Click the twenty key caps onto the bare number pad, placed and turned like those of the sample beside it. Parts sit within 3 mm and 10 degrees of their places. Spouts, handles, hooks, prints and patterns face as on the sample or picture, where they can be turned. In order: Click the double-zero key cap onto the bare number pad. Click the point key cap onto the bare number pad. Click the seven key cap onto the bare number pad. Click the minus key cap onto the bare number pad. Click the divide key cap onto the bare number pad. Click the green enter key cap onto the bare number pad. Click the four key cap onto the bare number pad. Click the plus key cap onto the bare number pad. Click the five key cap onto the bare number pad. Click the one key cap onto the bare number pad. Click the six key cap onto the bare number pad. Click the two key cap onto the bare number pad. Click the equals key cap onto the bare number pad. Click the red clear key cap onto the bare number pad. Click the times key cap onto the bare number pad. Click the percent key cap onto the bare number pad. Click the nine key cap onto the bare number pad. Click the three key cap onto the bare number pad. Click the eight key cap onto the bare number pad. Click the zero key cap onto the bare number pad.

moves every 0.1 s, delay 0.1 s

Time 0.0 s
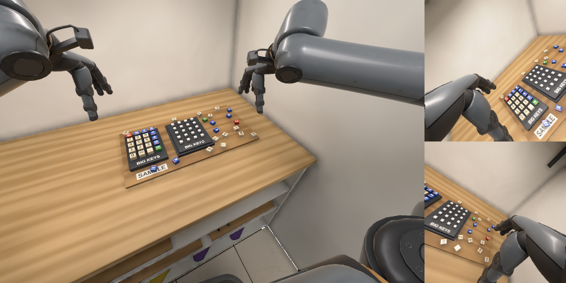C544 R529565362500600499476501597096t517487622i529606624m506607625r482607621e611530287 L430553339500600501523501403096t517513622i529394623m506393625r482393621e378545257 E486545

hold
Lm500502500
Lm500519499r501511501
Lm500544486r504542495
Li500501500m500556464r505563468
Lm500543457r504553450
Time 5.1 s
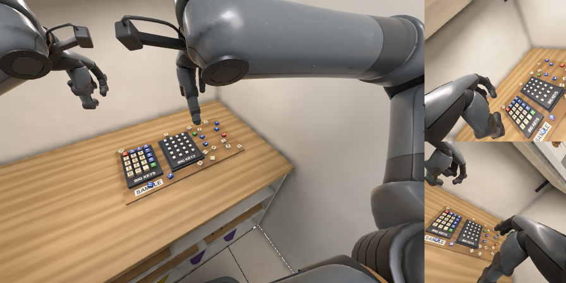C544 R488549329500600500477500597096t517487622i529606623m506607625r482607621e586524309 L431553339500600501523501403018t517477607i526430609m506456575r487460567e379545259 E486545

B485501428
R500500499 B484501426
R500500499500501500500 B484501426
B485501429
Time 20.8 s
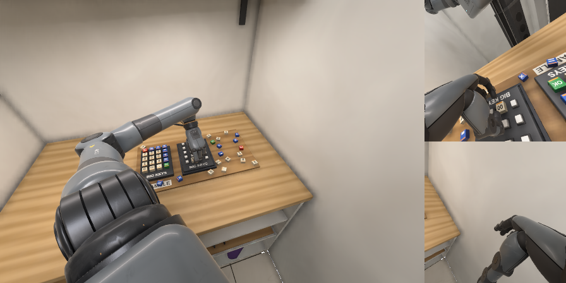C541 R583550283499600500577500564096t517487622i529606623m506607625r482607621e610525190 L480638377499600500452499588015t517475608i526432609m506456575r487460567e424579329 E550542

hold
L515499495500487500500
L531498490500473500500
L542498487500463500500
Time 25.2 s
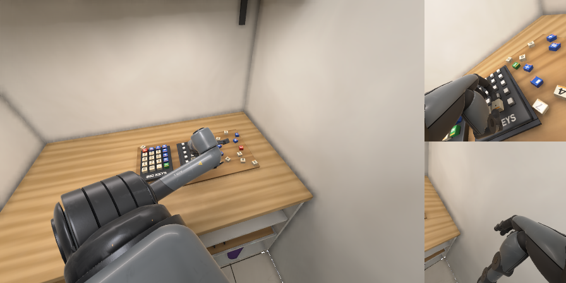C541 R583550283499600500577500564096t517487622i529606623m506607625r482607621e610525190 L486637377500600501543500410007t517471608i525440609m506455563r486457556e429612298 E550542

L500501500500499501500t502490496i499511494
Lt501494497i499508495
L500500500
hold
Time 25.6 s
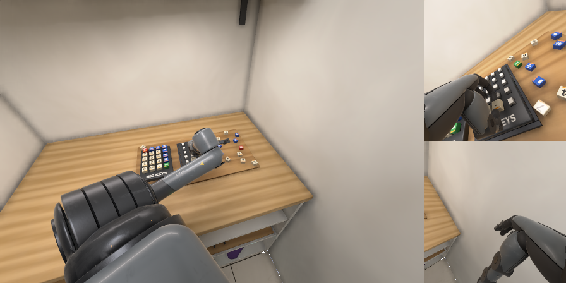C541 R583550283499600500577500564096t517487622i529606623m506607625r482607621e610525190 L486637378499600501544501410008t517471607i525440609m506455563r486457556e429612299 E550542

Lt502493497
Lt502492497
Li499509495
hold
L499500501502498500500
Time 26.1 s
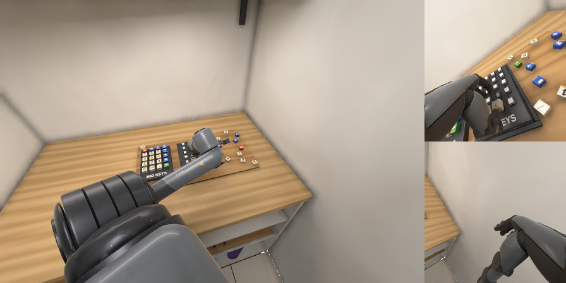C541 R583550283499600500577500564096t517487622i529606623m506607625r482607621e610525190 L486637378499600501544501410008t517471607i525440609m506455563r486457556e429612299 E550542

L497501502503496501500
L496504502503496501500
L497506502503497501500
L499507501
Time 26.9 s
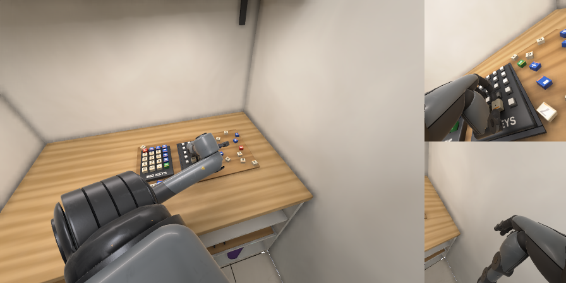C541 R583550283499600500577500564096t517487622i529606623m506607625r482607621e610525190 L484641379498600506548506413008t517471607i525440609m506455563r486457556e429613297 E550542

L499511500t503487495i499513492
Lt503485494i499516491
Lt504482493i499518489
Lt504480492i499520488
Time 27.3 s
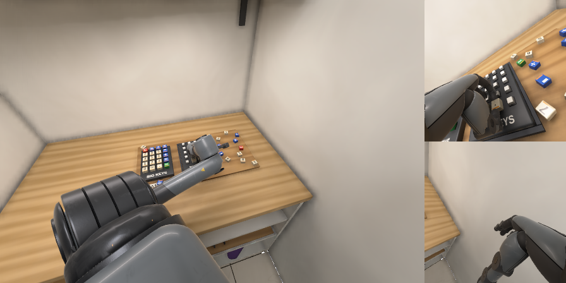C541 R583550283499600500577500564096t517487622i529606623m506607625r482607621e610525191 L484642379498600507548507413008t517471607i525439608m506455563r486457556e429613297 E550542

Lt504479491i498521487
Lt503484494i499516491
L500506501t501494498i500506497e498498502
L500502501t500501500i500499500
L500500500t500502500
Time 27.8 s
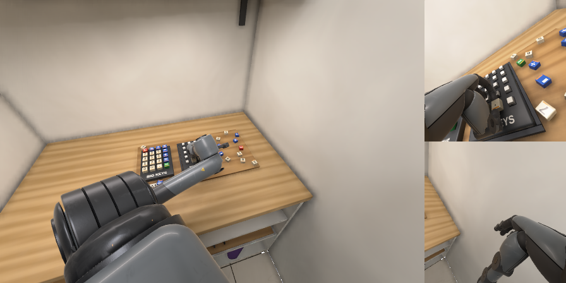C541 R583550283499600500577500564096t517487622i529606623m506607625r482607621e610525190 L484642379498600506548506413008t517471607i525439608m506455563r486457556e429612298 E550542

L500498500t500503500i500498500
L500494500t500503500i500497500
L503489500499499501500t500504500i500496500
L516486500497496504500t500502500i500495500m500501502r500501502
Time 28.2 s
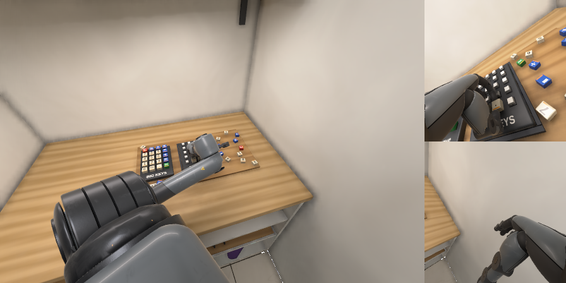C541 R583550283499600500577500564096t517487622i529606623m506607625r482607621e610525190 L484640379498600505549506413012t517474607i525436608m506455563r486457556e430613298 E550542

L529487499495493506500m500501506r500502506
L532494500495493507500t500499501m500502507r500502507
L530500500495493506500m500501507r500502507e551514511
L528503500496493506500m500500506r500501505e573526487
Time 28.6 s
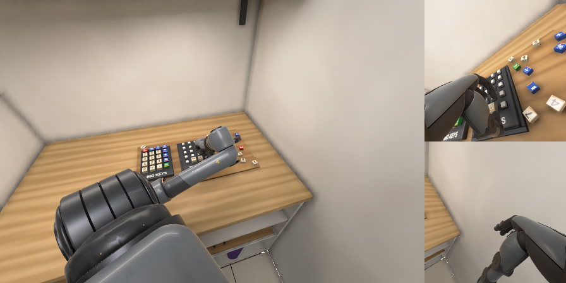C541 R583550283499600500577500564096t517487622i529606623m506607625r482607621e610525190 L495636378489599498556505417015t517476607i526432608m506457569r487459562e447616307 E550542

L527505497495495506500e574522480
L524507496496496506500m500499503r500500502e557510486
L515505498498497504500i500500501e533503493
L505503500
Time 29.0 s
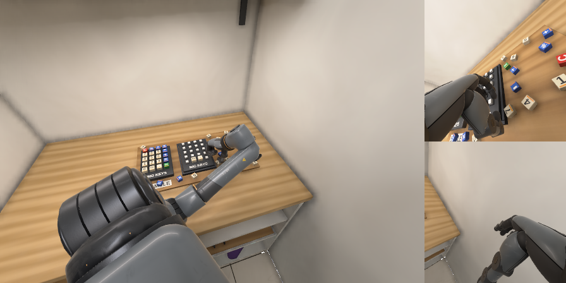C541 R583550283499600500577500564096t517487622i529606623m506607625r482607621e610525190 L505638377482598491562504422015t517475608i526432608m506456574r487460566e472622302 E550542

hold
hold
R500500500
hold
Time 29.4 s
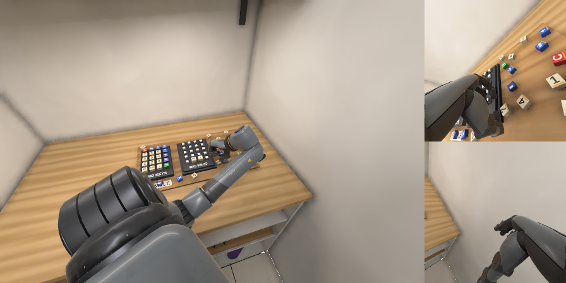C541 R583550283500600500577500564096t517487622i529606623m506607625r482607621e610525190 L506639377481598490563504422015t517475608i526432609m506456575r487460567e472622301 E550542

hold
L500500500
hold
L500506499
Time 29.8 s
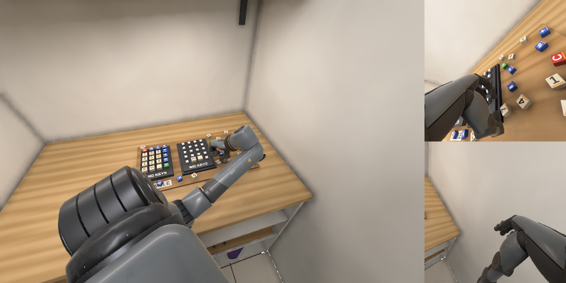C541 R583550283499600500577500564096t517487622i529606623m506607625r482607621e610525190 L506639377481598490563504422015t517475608i526432609m506456575r487460567e472622301 E550542

R500500499 L500513498
L500517498
L500517499t501498500i500502500
L500512499t500495500i499505500
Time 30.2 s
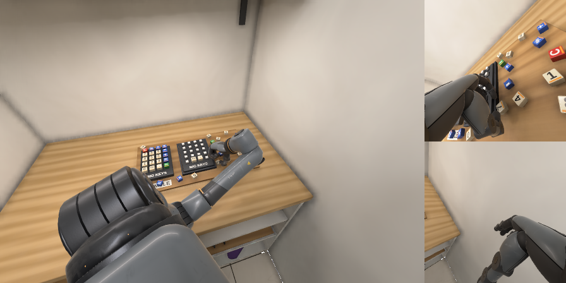C541 R583550283499600500577500564096t517487622i529606623m506607625r482607621e610525190 L506644377481598490563504422015t517475608i526432609m506456575r487460567e471623299 E550542

L500506500i499505500
L500502500i499506500
Lt500501500i500501500
Lt501496498i499506497m500500499r500500499
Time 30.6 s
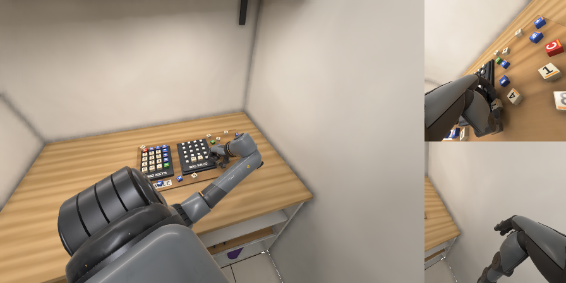C541 R583550283499600500577500564096t517487622i529606623m506607625r482607621e610525190 L506646377481598491563504422008t517471608i525437610m506456575r487460567e471623298 E550542

Lt502487494i499513492m500500497r500500497
L500498500t504479490i499520487
L500495500i499518488m500500497r500500497
L500487500t505479490i499520488m500500497r500500497
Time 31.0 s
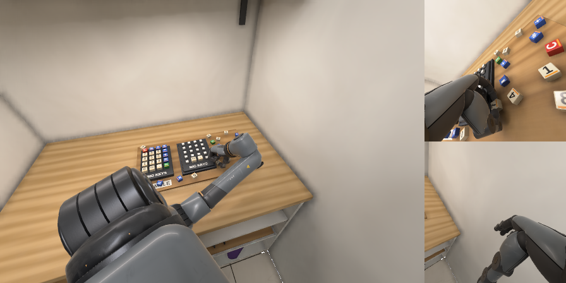C541 R583550283499600500577500564096t517487622i529606623m506607625r482607621e610525190 L506646376481598490563504422006t516470607i525439608m506456572r487460564e471623299 E550542

L500479500m500500497r500500497
L496475502500505500500m500500497r500500497e501499502
L491475505500513500500m500500497r500500497e495501498
L481483509499524500500
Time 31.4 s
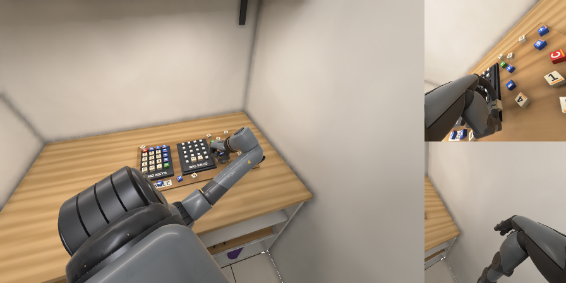C541 R583550283499600500577500564096t517487622i529606623m506607625r482607621e610525190 L505637377481598492558504419006t515470607i525439609m506456569r487460560e471623299 E550542

L472494514499535500500t505481491i498519488m500500497r500499498
L464500517500542499500t505482491i499518488m500500497r500499498
L462501517500545499500i499518489
L462500517500546499500m500499498r500499499
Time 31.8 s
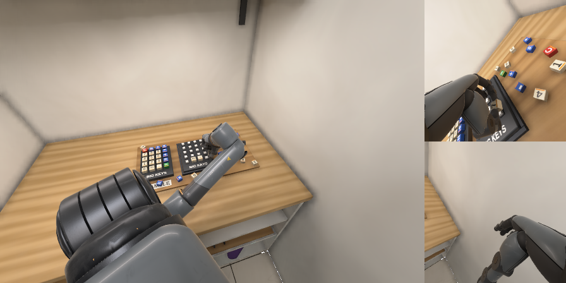C541 R583550283499600500577501564096t517487622i529606623m506607625r482607621e610525190 L492634384479598502509504400006t515470607i525439609m506456565r487459558e448622294 E550542

L463500518500546499500t505483491e439478491
L463499518500546499500
L462499518500546499500t505483492i499517489r500499499
L463501518500543498500
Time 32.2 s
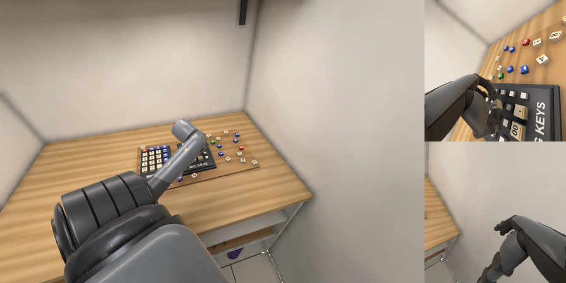C541 R583550283499600500577500564096t517487622i529606623m506607625r482607621e610525190 L477634392484598515443503418006t516470607i525439609m506455564r487458557e424611293 E550542

L468502516500537498500
L478503511500526498500t505484492
L488503506500514499500
L496502503500506500500
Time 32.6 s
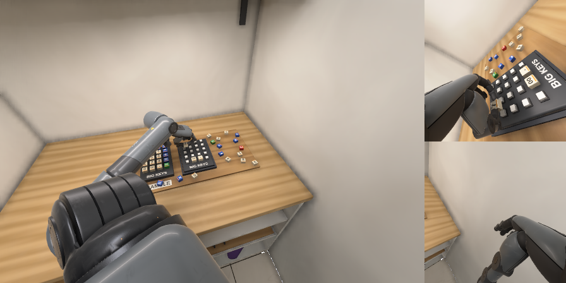C541 R583550283499600500577500564096t517487622i529606623m506607625r482607621e610525190 L466636398493598520412504453007t516470607i525439609m506455564r486457556e416602298 E550542

L499501501
hold
hold
hold
L498505499502501497500
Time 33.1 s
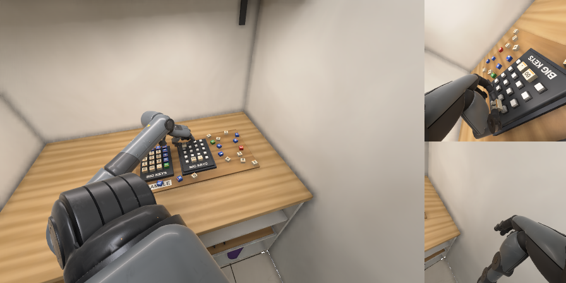C541 R583550283499600500577500564096t517487622i529606623m506607625r482607621e610525190 L465636398494598520410503456007t516470607i525439609m506455564r486457556e416601298 E550542

L497509498504502495500
L496510498
L498509500
L501509500
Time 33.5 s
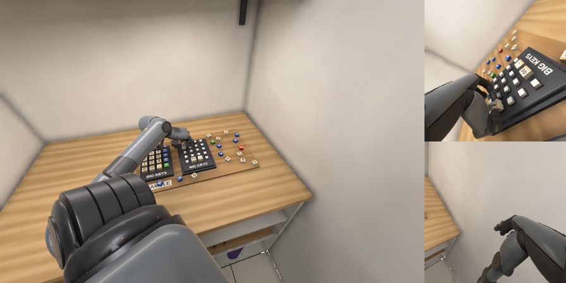C541 R583550283499600500577500564096t517487622i529606623m506607625r482607621e610525190 L464640398498597524410509458007t516470607i525439609m506455564r486457556e416603295 E550542

L501509500
L499510500
L499511500t506482491i499518489
Lt506481491
